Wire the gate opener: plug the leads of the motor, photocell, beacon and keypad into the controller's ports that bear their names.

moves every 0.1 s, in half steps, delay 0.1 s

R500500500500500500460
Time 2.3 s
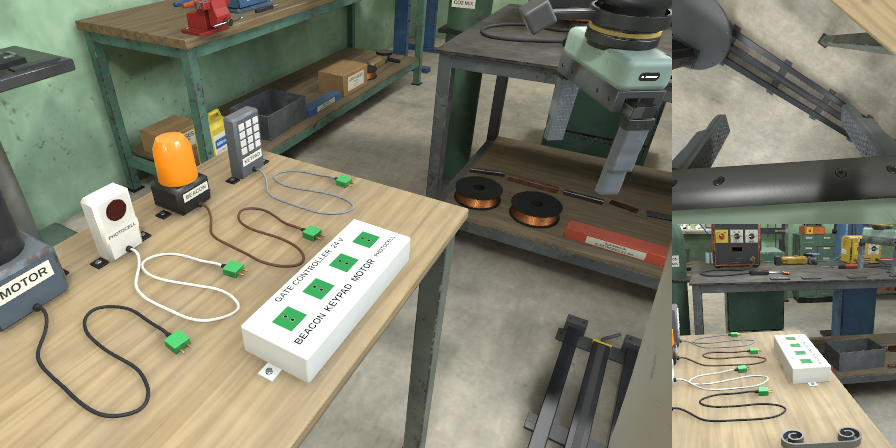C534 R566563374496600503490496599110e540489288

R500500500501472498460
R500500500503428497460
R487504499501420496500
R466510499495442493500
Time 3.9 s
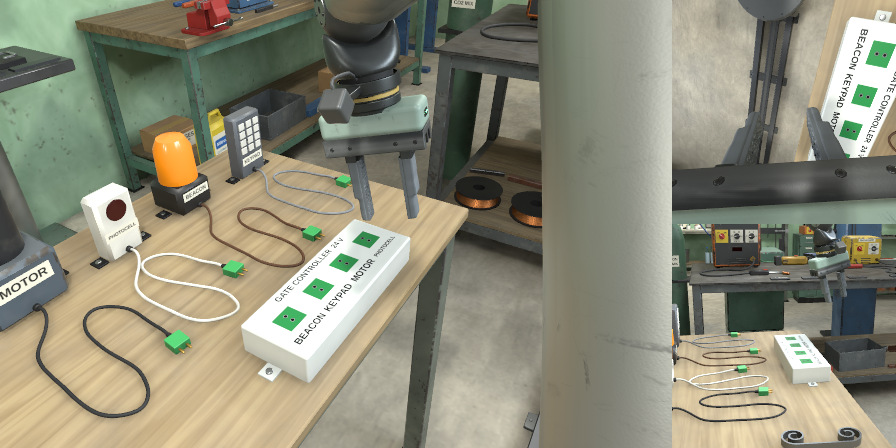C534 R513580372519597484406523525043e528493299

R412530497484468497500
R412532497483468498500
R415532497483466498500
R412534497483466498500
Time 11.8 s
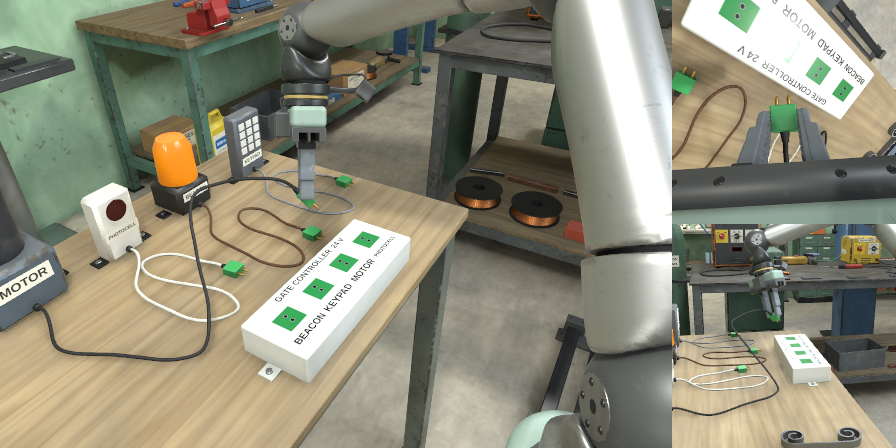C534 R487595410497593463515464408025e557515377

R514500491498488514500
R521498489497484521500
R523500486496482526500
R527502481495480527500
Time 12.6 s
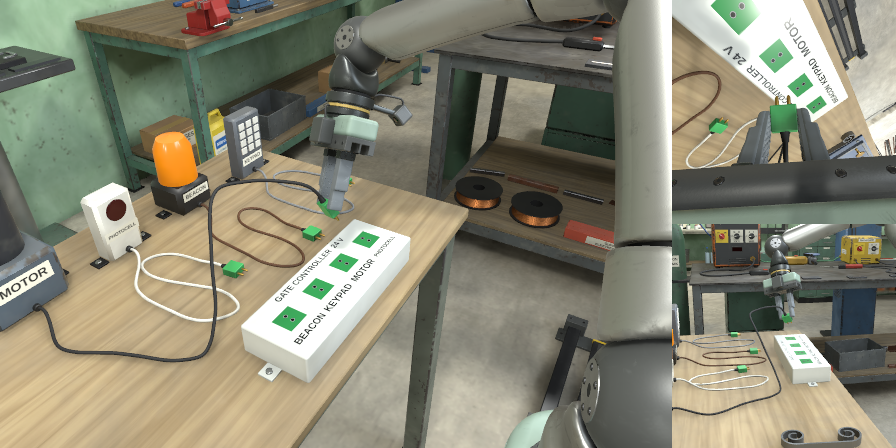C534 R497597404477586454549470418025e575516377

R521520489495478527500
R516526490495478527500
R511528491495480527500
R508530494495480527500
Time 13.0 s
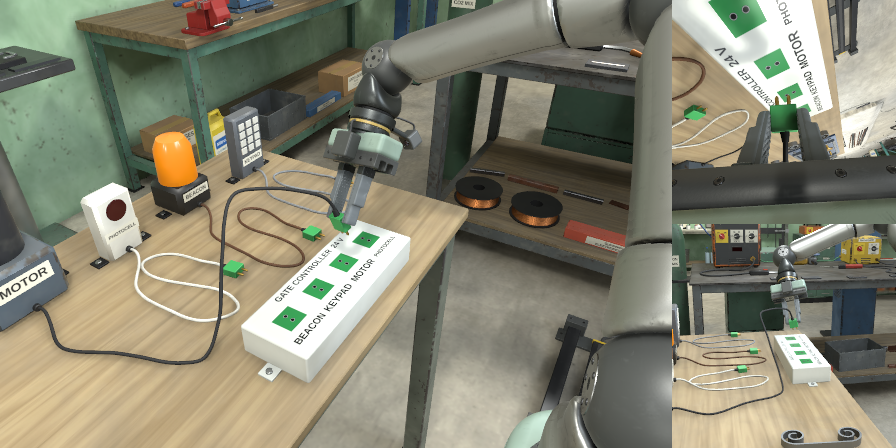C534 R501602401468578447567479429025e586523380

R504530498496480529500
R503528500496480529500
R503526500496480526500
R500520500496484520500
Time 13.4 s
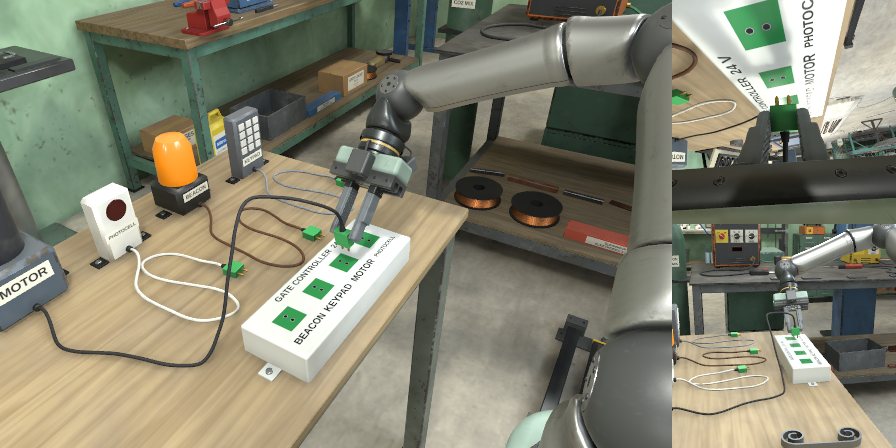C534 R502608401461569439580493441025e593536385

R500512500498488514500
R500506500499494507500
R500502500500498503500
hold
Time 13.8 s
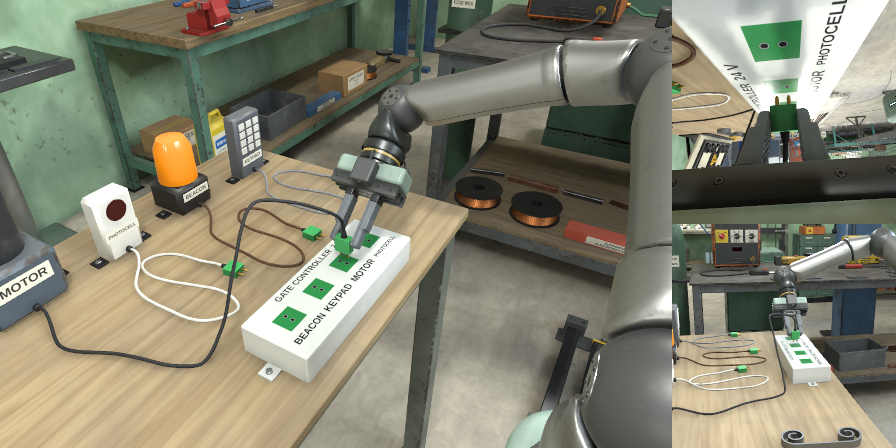C534 R502610401459564435585500447025e595543389

hold
R498504499499500502500
R498510499
R498514499499500502500
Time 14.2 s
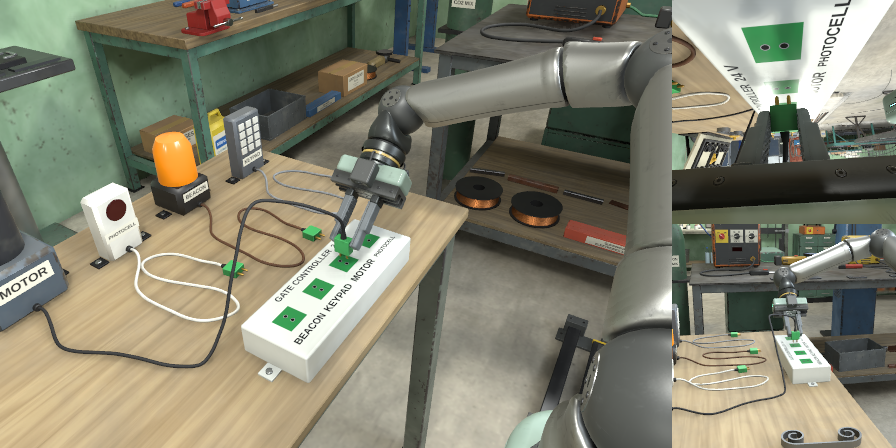C534 R501611401459564435585500447025e595544389

R498514499
R500514500
R500514500e500514506
R500518500
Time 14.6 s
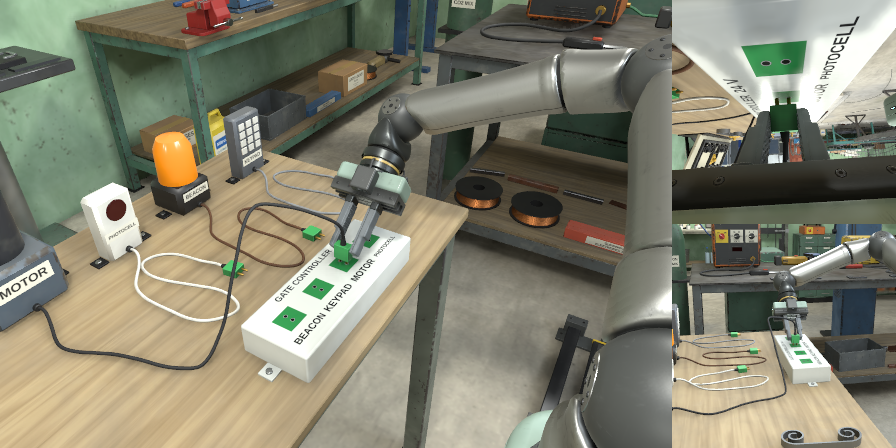C534 R501614401459563434585501447025e595546390

R500522500
R500526500
R500530500
R500528500
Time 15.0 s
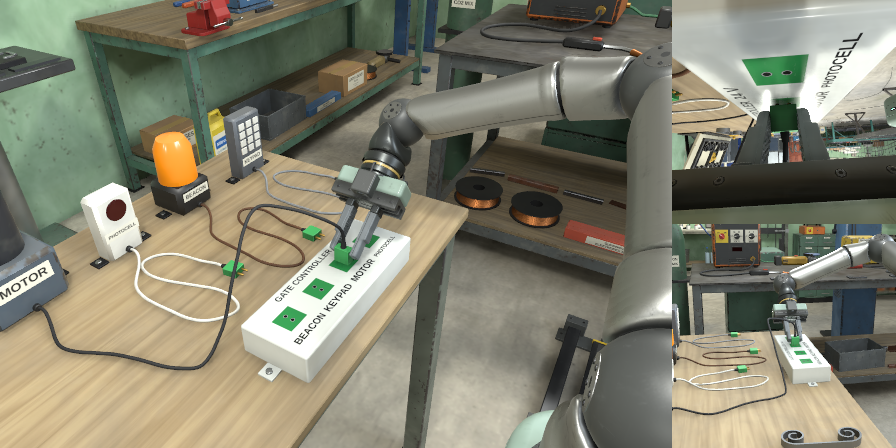C534 R501615401458562434585501447025e595548390

R500522500
R500514500
R500506500
R500502500
R500498500
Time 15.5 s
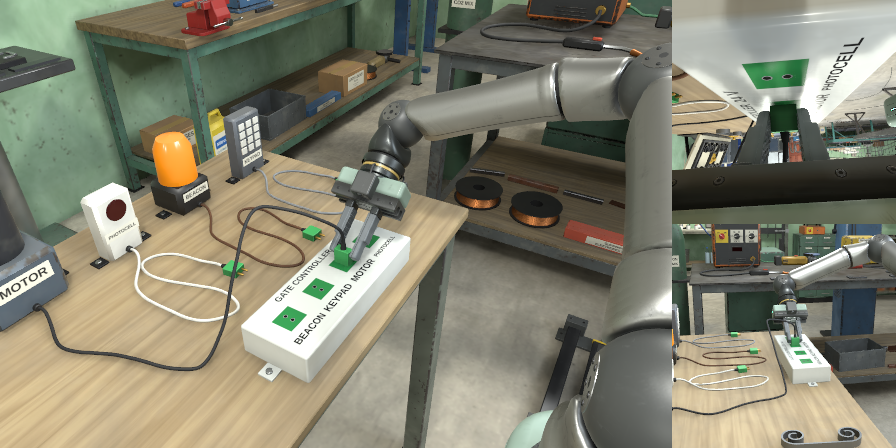C534 R501616401458562434585501447025e595548390

hold
hold
R500498500500500500518
hold
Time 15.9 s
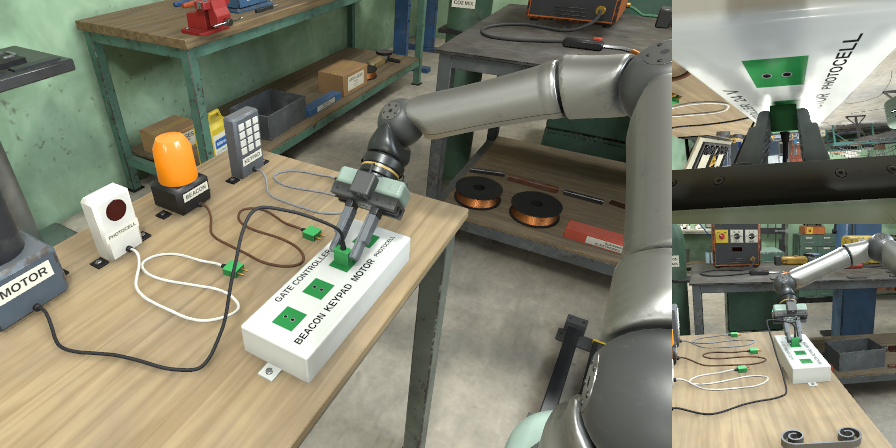C534 R501616401459563435585501447025e595547390

hold
hold
R505492507501502498500
R513480519501504496500
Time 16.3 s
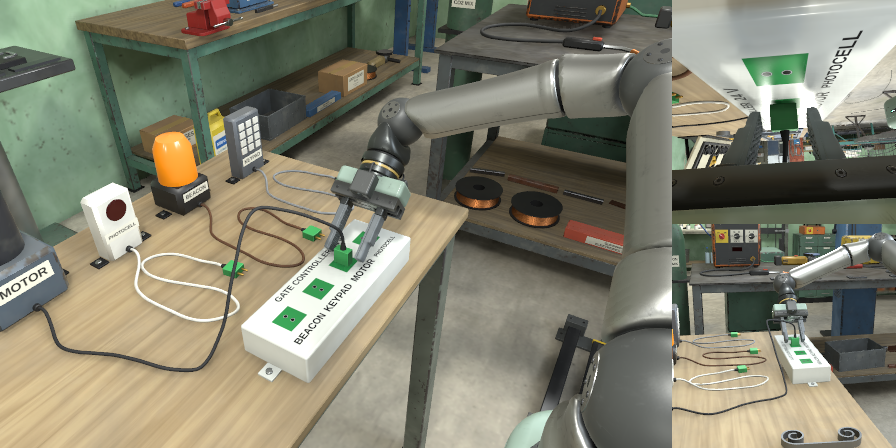C534 R501615401459563435585501447043e595547390

R519464530503508487500
R524448540506516478500
R524436540508520473500
R524430537509520471500
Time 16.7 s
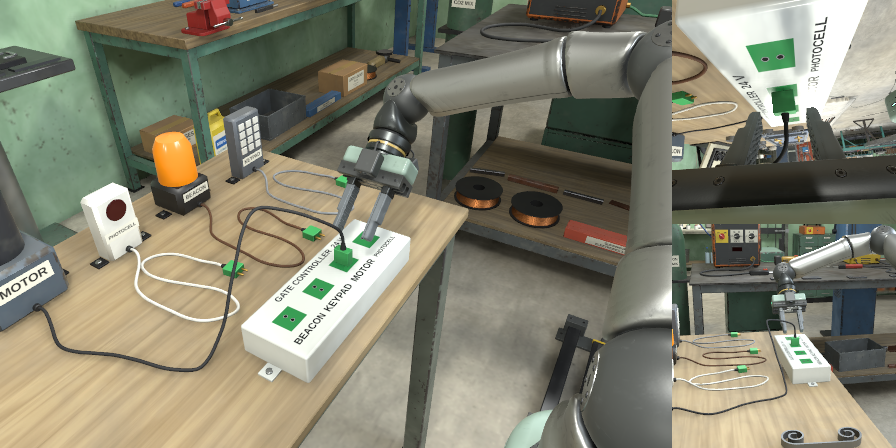C534 R505608407461569439581494441043e594539387

R516424527508520470500
R511420518508522470500
R496422510509522471500e462434461
R473426503509520471500e448444471
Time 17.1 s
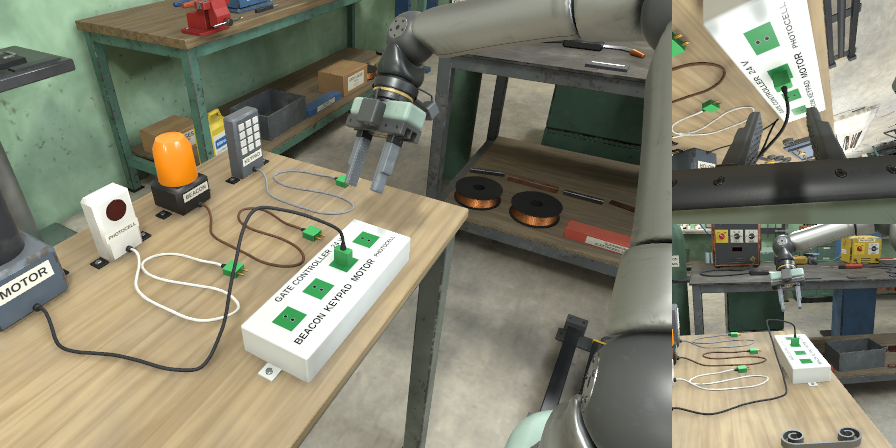C534 R509591413469581450567482428043e588523379

R451440502508520470500e432456480
R432460499508522470500e419470490
R422478495508522470500e415482497
R417490494511520470500e411492502
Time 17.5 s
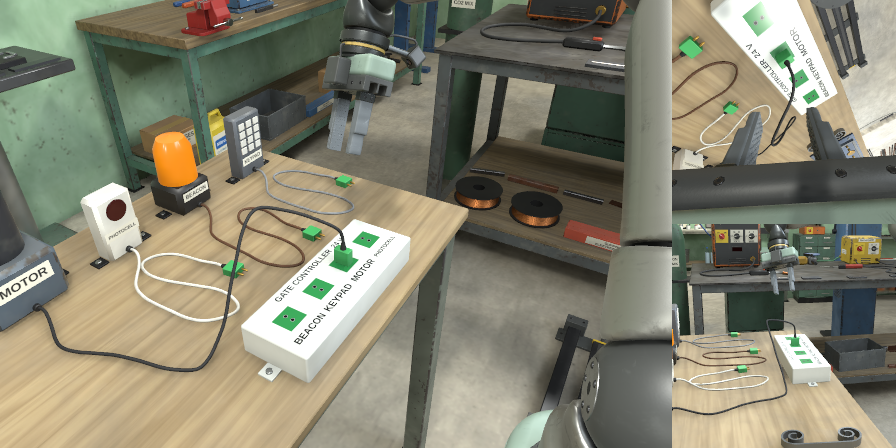C534 R499578414481590460549473417043e574513374

R417496494509520471500
R417498494509522471500
R417504494508522470500
R416508493508522470500
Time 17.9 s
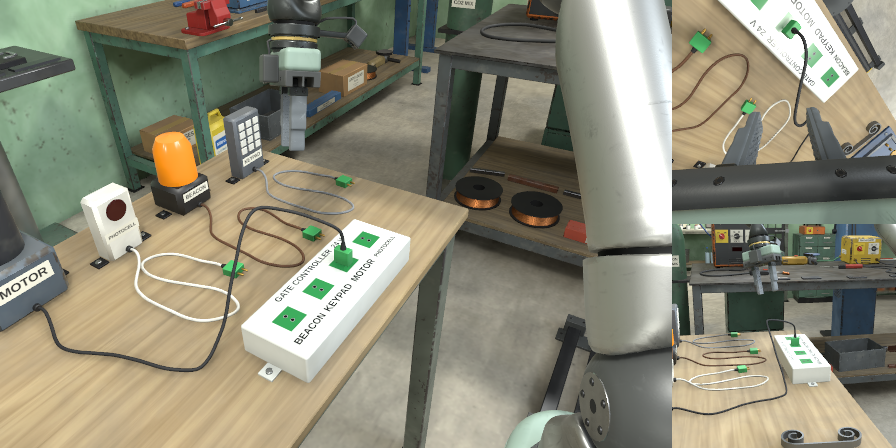C534 R481576412496595468528471409043e554513375

R419520495509520471500
R425534495509520471500
R437550496509522471500
R453564496511522470500
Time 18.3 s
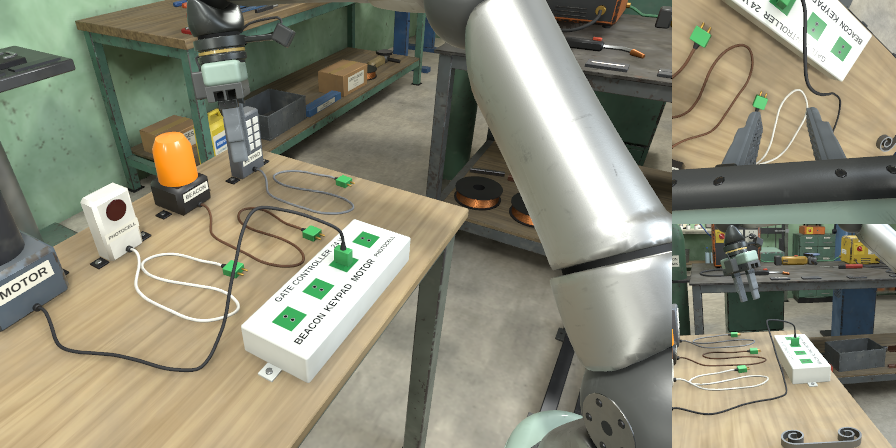C534 R463580411514595473506472404043e530521376

R470574498509520471500
R483582498509520471500
R494584500509522471500
R498584499509522471500e454564507
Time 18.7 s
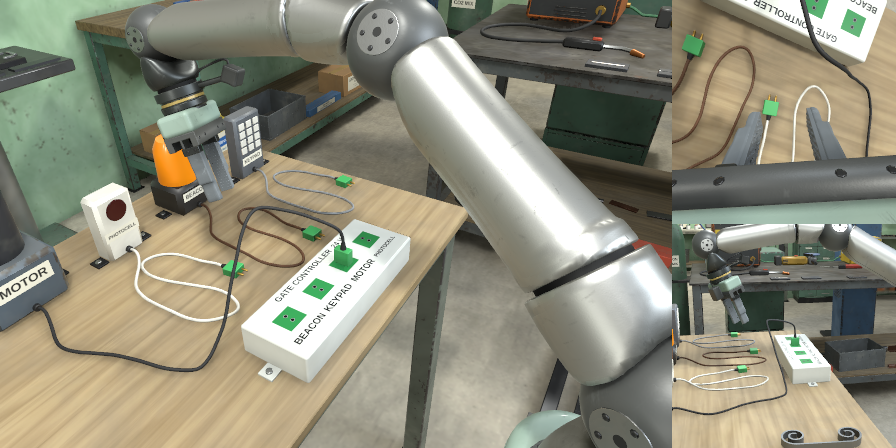C534 R456596411531592477485481403043e514533376

R500580500508520470500
R500570500508520470500
R500556500510518474500
R500542500507514480500
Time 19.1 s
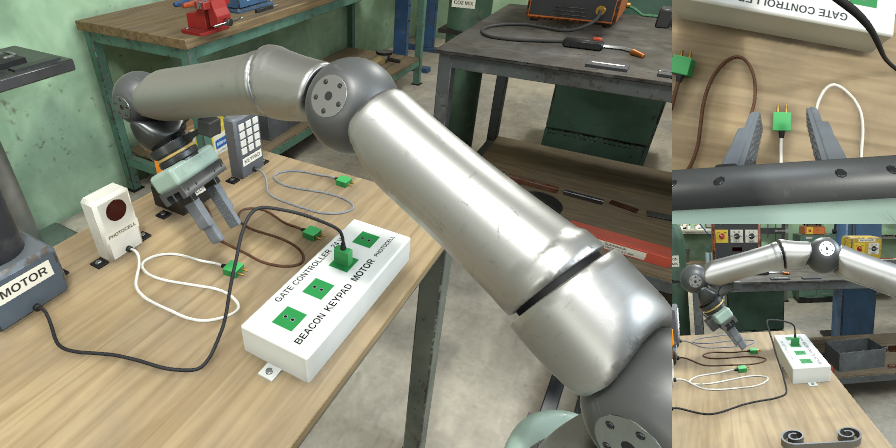C534 R456613411548584476466492406043e502549376

R500524500503510487500
R500512500
hold
hold
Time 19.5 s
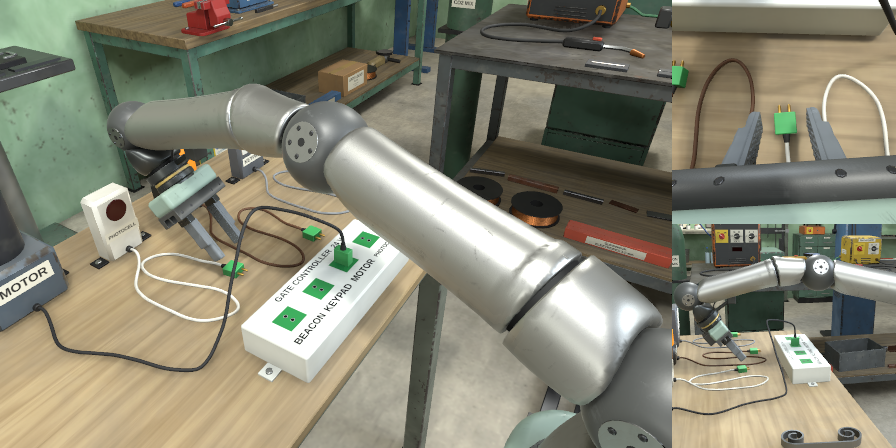C534 R456619410555580474458499409043e497558375

hold
R500522500500500500489
R500546500
R500548500
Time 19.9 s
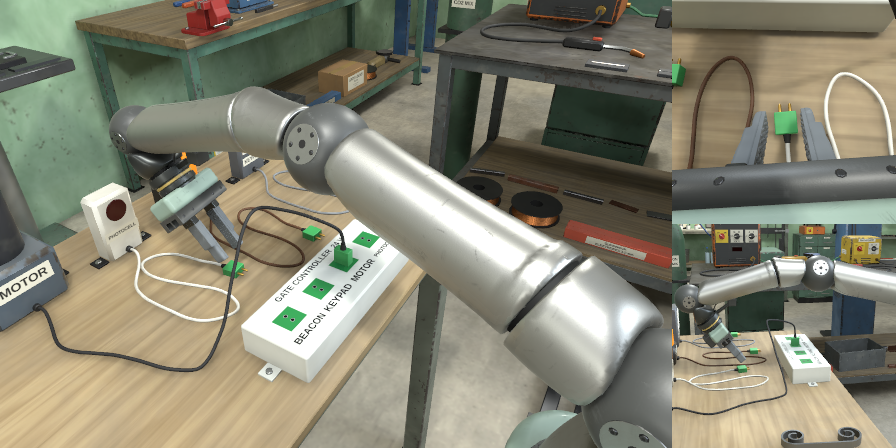C534 R456623411554580475458500409032e497559375

R500536500
R499520502
hold
R500500500
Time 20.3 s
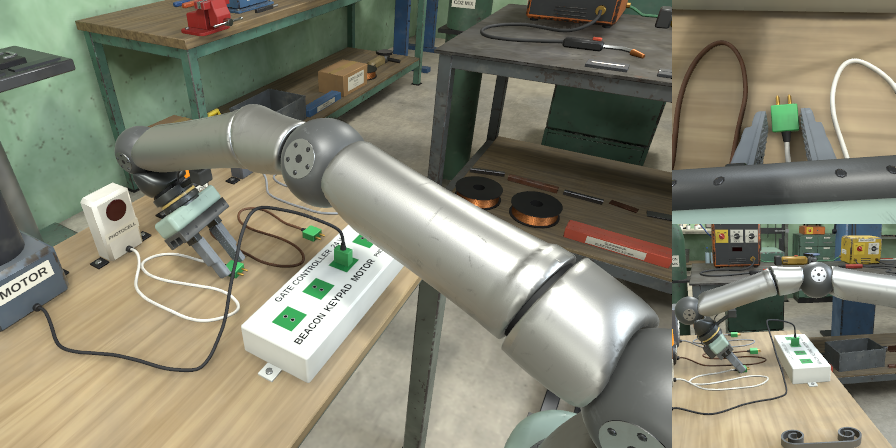C534 R456629411555580474458499409032e496563376

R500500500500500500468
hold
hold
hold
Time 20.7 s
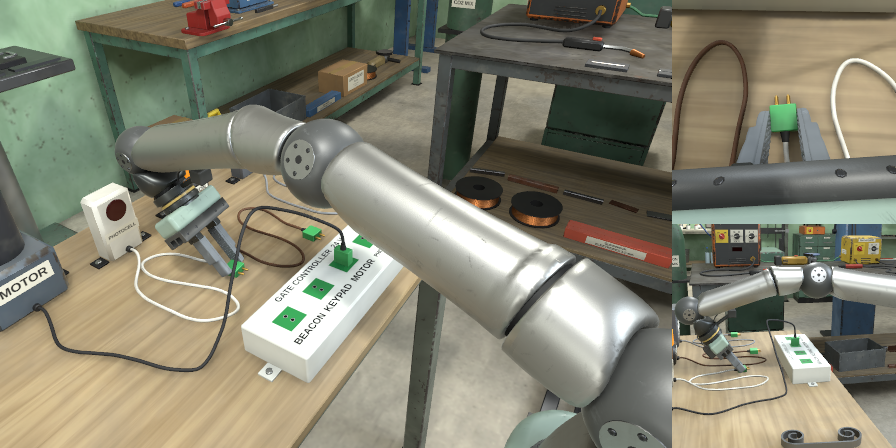C534 R456629411555580475458500409025e496563376

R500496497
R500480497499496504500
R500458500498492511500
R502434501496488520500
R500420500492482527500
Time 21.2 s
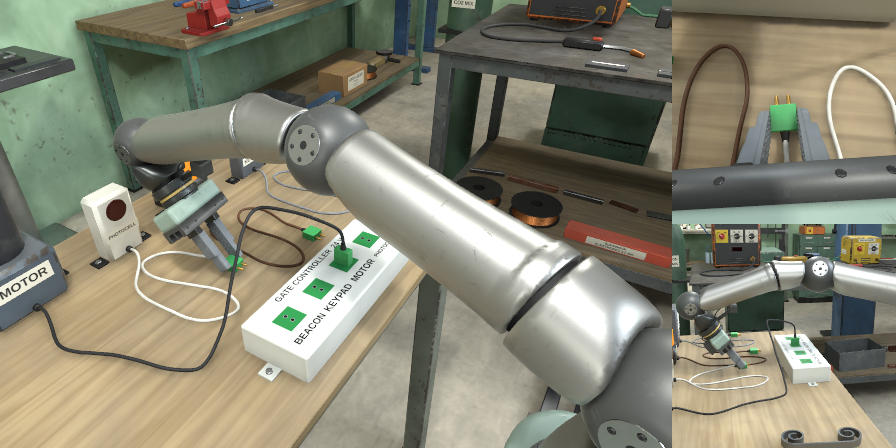C534 R456625411552582476461497408025e499557376

R500412500489480530500e556420509
R500412500489480530500e556430506
R502412501491478529500e552438501
R500412500491478529500
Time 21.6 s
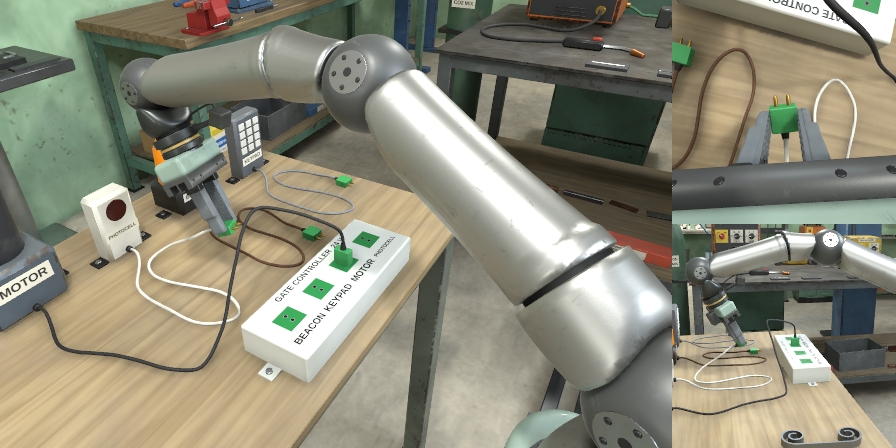C534 R456606411537590476477484404025e510540377

R504414501489480530500
R511416502491480532500
R527420502491480532500
R544428504491480529500
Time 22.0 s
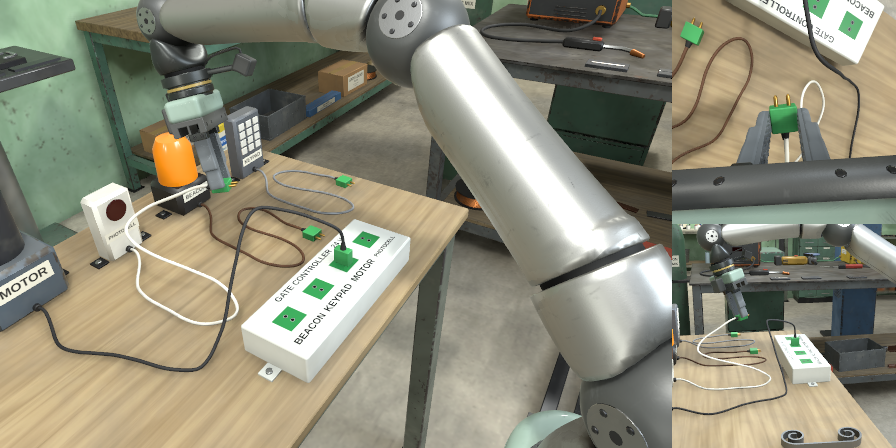C534 R457587411519595475498475403025e522528377

R563446507491480529500
R574462507489480530500
R581478507489480530500e608468501
R586490509491480529500e608480501
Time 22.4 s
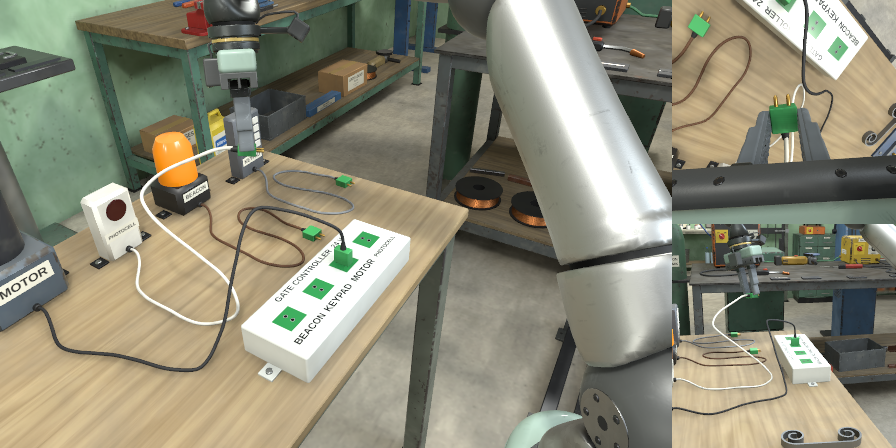C534 R470575412501595470519470407025e541516376

R587498510491478529500e602488499
R587500507489478530500
R586506509489480530500
R583514509489480530500
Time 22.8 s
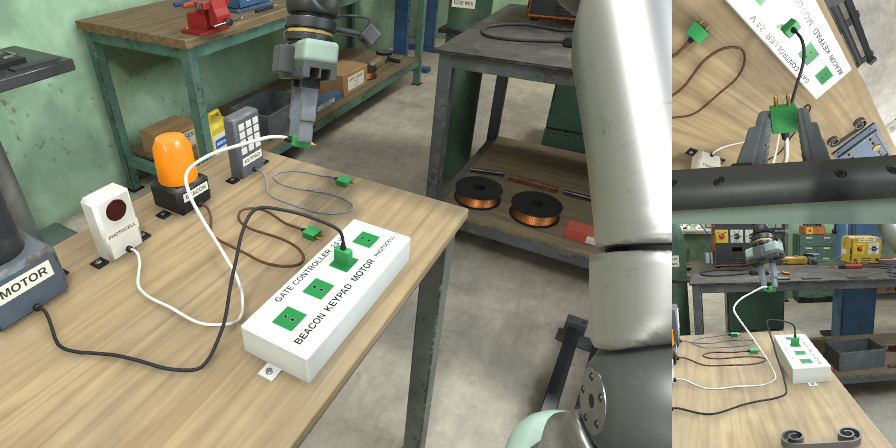C534 R489574414485591462541471414025e564513375

R578530508489478530500
R568548507491478529500
R551564505492480530500
R534576503492480530500
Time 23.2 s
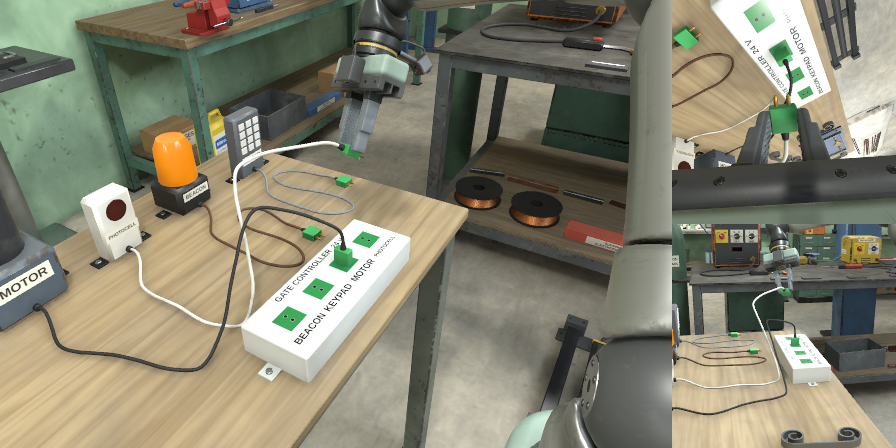C534 R506580415472583452561476424025e582518377

R520584502491480529500
R507586501491480529500
R502578501491478529500e527596542
R502566501491480529500e518590537
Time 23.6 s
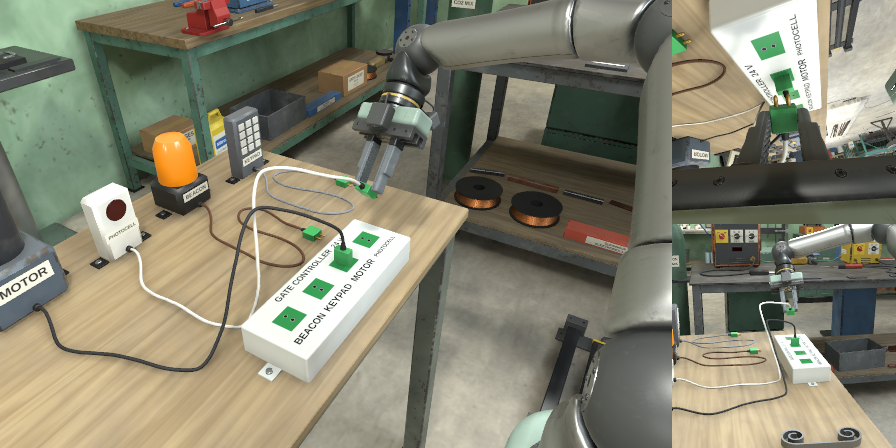C534 R511598416462572441576488436025e592534385

R500550500492484525500e510568525
R498534499495488517500e504548517
R500518500
R500506500500498503500
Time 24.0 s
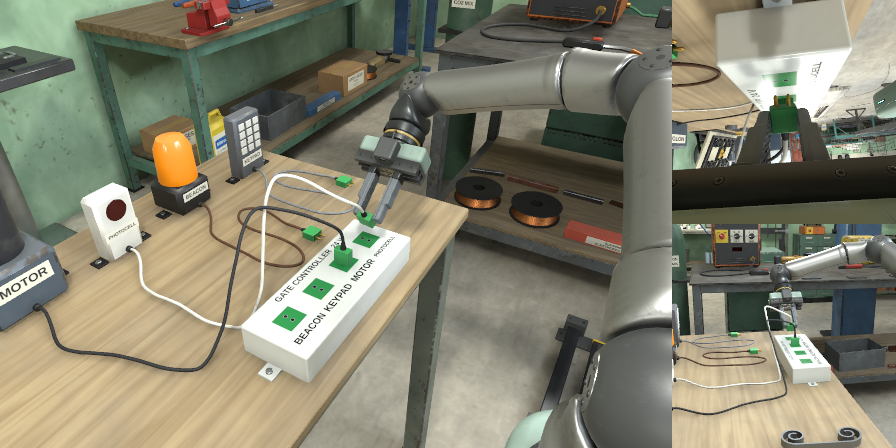C534 R511609416458561432585499447025e595550391

hold
hold
hold
R499484502501508493500
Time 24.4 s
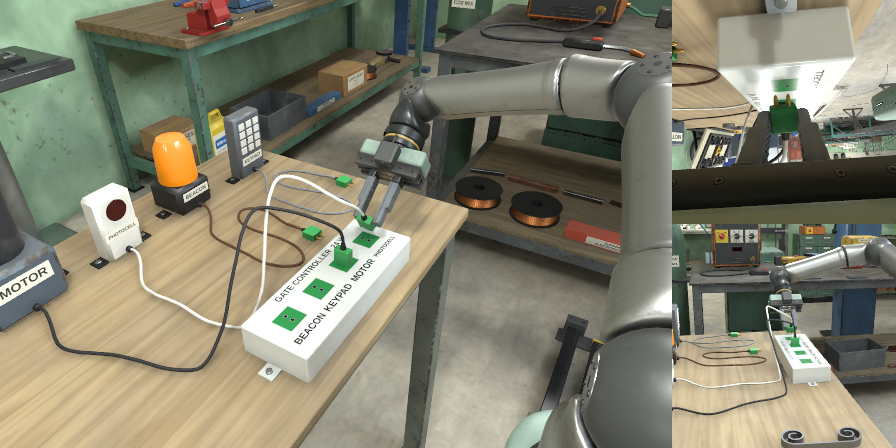C534 R511610416458560432585500447025e595551392

R494470500503516487500
R481462497505520483500
R466464497506524478500
R453472496507528477500
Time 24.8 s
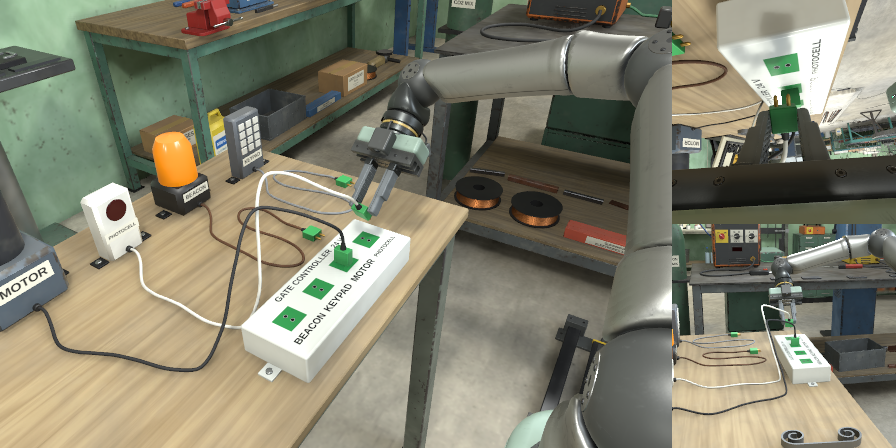C534 R508604415457566439578493437025e595544389

R449480495507528477500
R446488495506526478500
R443494495506526478500
R443498495507528477500
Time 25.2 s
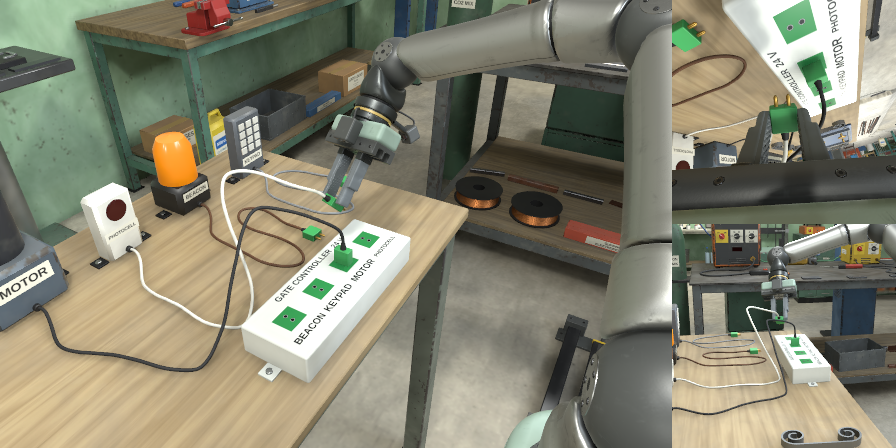C534 R496600414458577451561484422025e587531385

R443498495507528477500
R443498495507526477500
R443500495507526477500
R444500494507528477500
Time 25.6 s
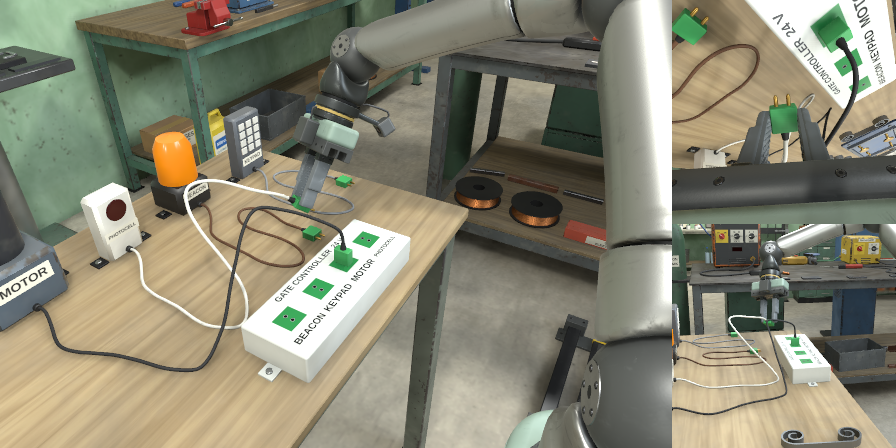C534 R484600413464586463540479411025e574522382

R444500494507528477500
R443504495507526477500
R443508495507526477500
R446514495507528477500
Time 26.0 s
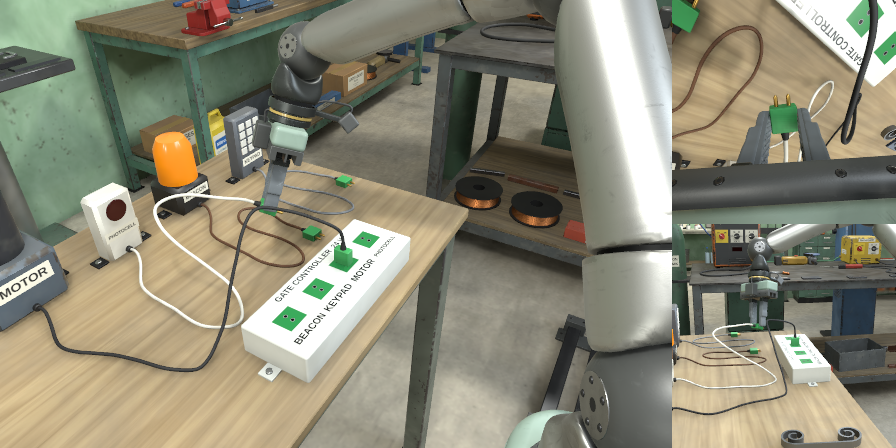C534 R471601412473593474517478404025e558516378

R449522495507528477500
R453534496507526477500
R460540494507526477500
R470546498507528477500e438522498
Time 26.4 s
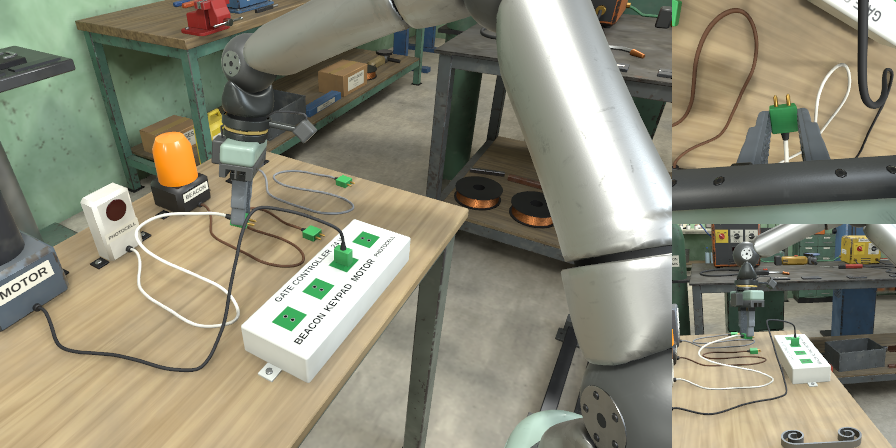C534 R460606411486598484493482402025e542516376

R477550499507528477500
R487556499506526478500
R491556498506526478500
R497554500507524480500
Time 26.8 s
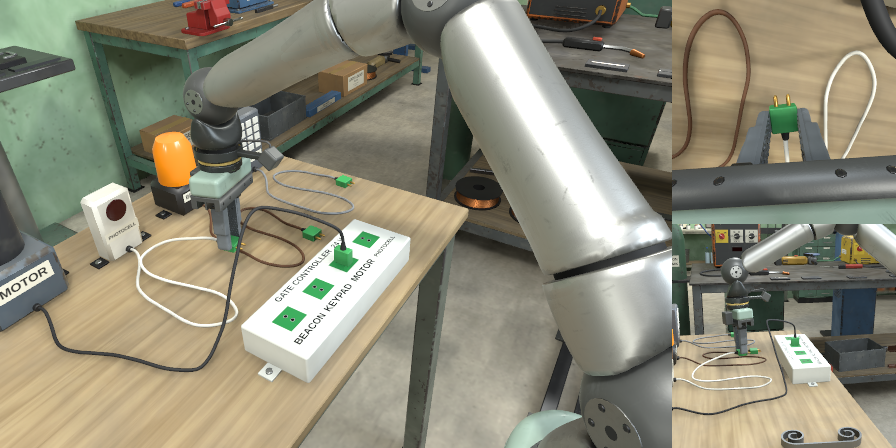C534 R456618411501599489470490405025e528521375

R498550499506520484500
R501542498502510491500
R500530500
R500518500500500500500
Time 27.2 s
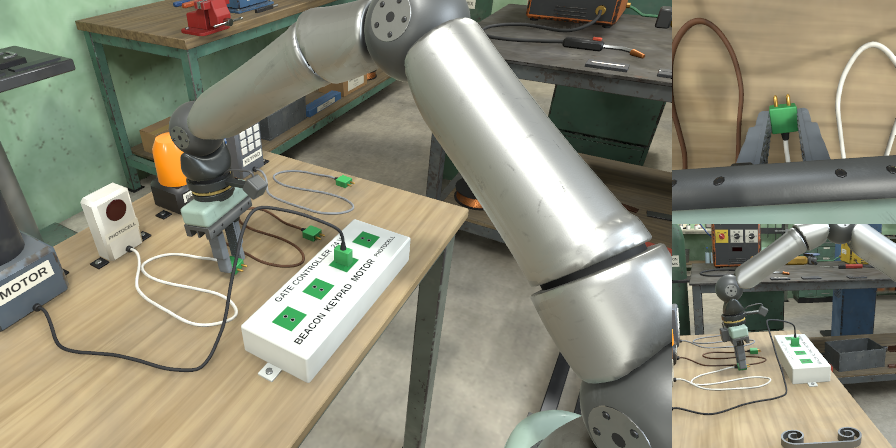C534 R456628411510599492459496409025e519527375

R500506500500500500510
R500502500500500500509
hold
R500500500
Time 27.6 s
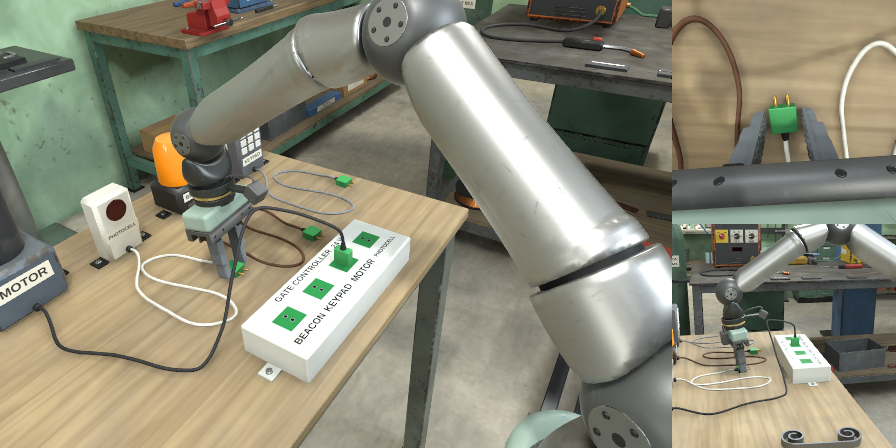C534 R456630411510599492458496409034e519528376

R500500500500500497500
R500500500495500485500
R500498500488500471500
R500502500486498464500
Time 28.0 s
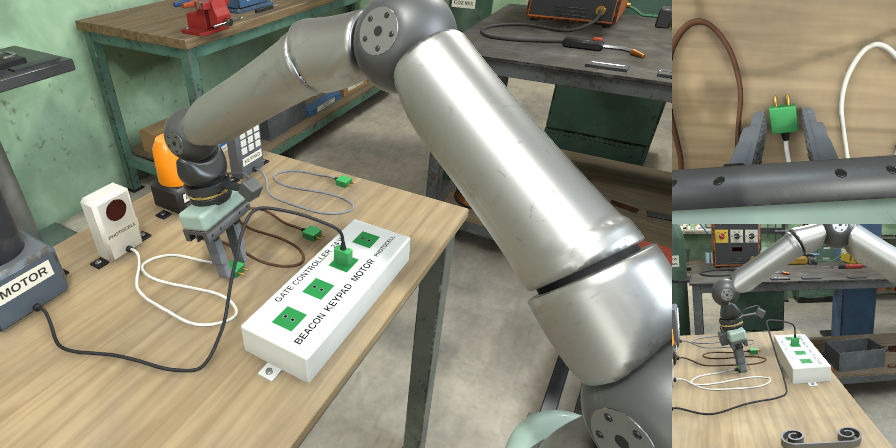C534 R456629411517598489458497409034e517530376

R500500500486498464500
R500500500486500464500
R500500500487500467500
R500500500488498471500
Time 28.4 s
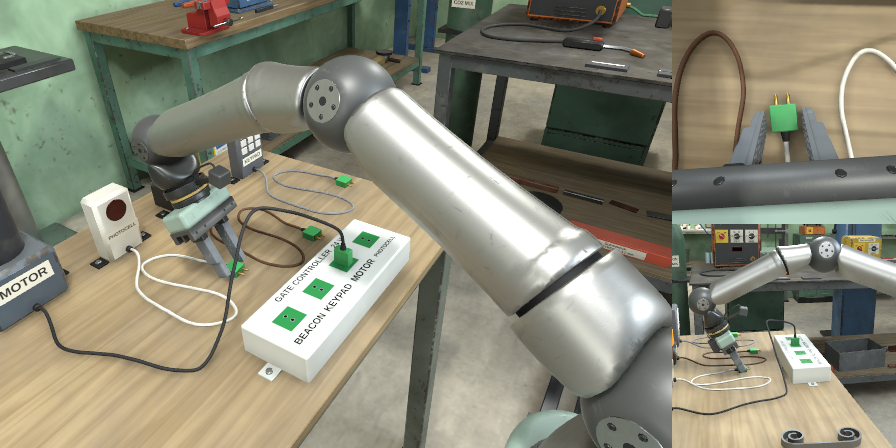C534 R456629411543588479458498409034e504546376

R500500500491498476500
R500502500496500486500
hold
hold
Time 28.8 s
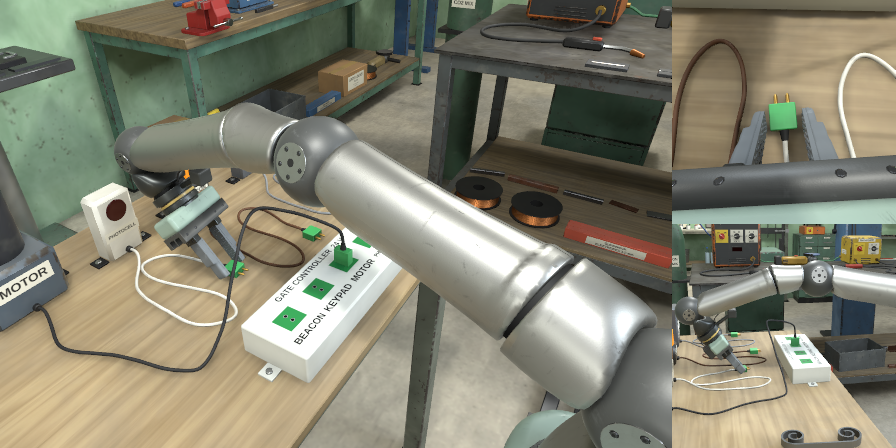C534 R455629411554580475458500409034e495562374

hold
R500500500500500500466
hold
hold
hold
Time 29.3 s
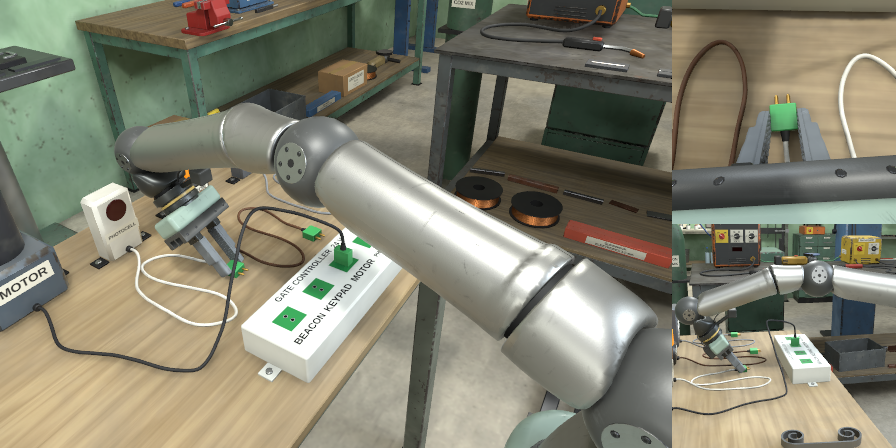C534 R456629411555580475458500409025e495562374

R500496500
R500480500499496504500
R500458500496492510500
R500434500494488519500
R500420500492482527500
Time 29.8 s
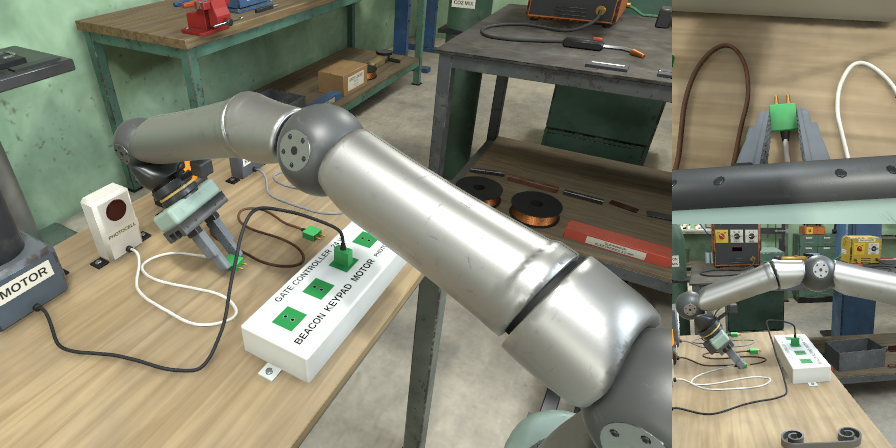C534 R456625411552582476461497408025e497557374

R501412498491480532500e557410508
R500412500489480530500
R499414502491480529500
R500414500491480529500
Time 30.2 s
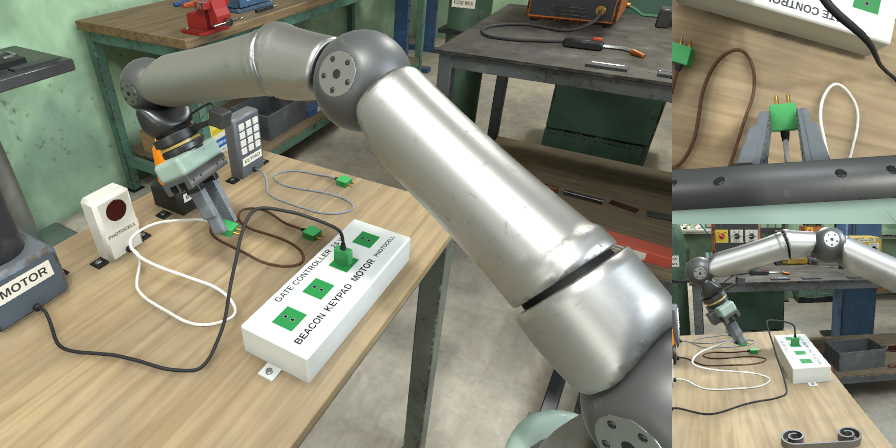C534 R456606411537590476477484404025e508538375

R506412500489478530500
R513416501491478532500
R527420502491480532500
R544428504489480530500
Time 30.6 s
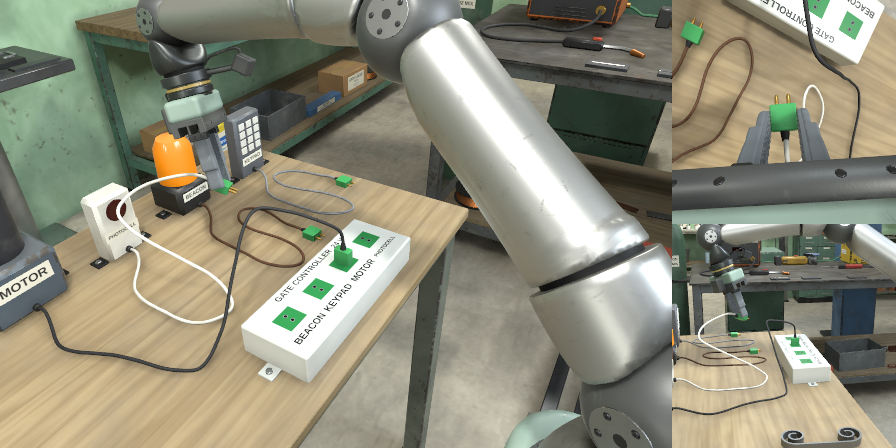C534 R457587411519595475498474403025e519525374

R561446506491480529500
R574462507491480529500e599456499
R583478509489480530500
R586490511489480530500
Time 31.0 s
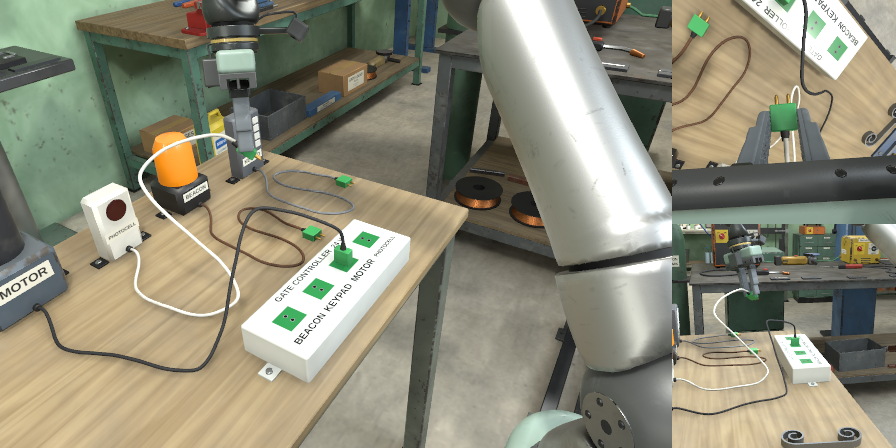C534 R469575412502595470519470407025e538514372

R586496509489478530500
R587500507491478529500
R586506509492480530500
R584514507489480530500
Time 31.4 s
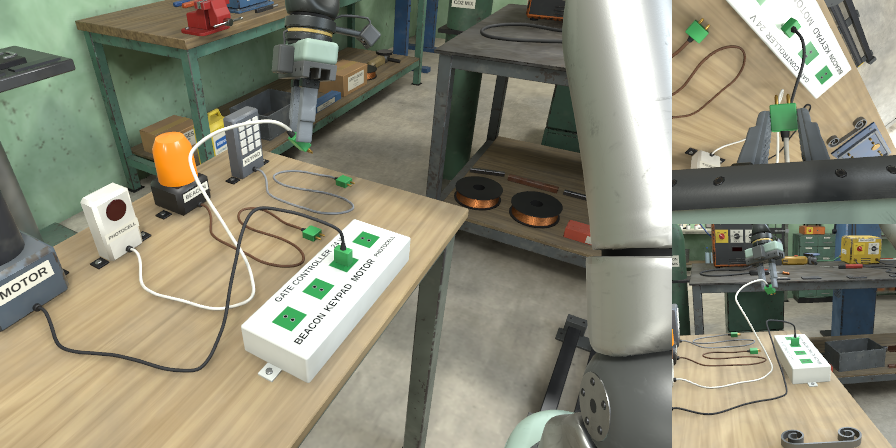C534 R489574414486591462541470414025e559509371

R578530508489478530500
R568548507489478530500
R551562505491480529500
R536574505491480529500
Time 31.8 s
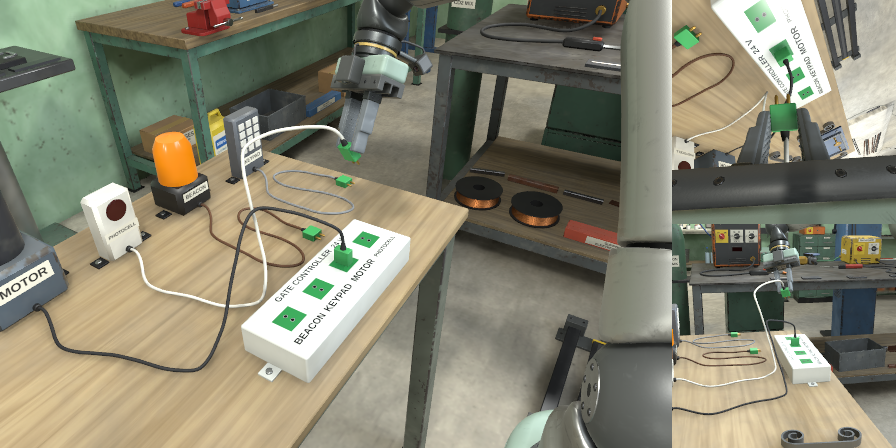C534 R506580415472583452561476424025e576512373

R519584503492480530500e548572548
R509586502492480530500
R503578500492478530500
R500566500491480529500
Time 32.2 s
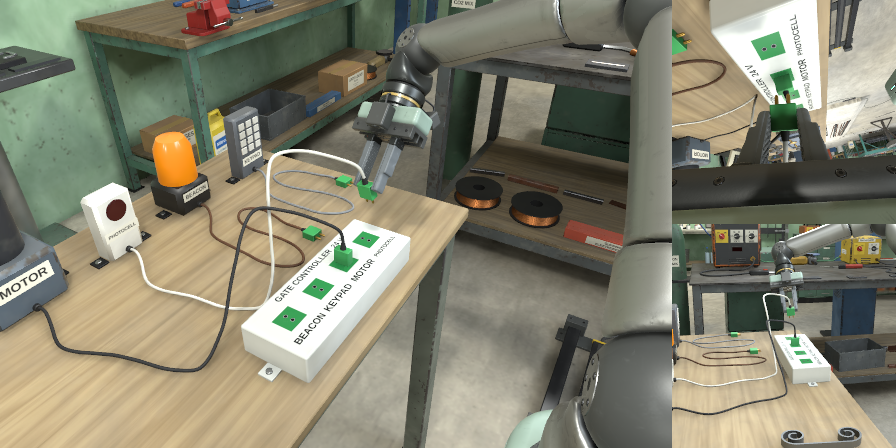C534 R511598416462572441576488436025e586527383

R500550500493484523500
R500534500495488517500
R500518500498494509500
hold
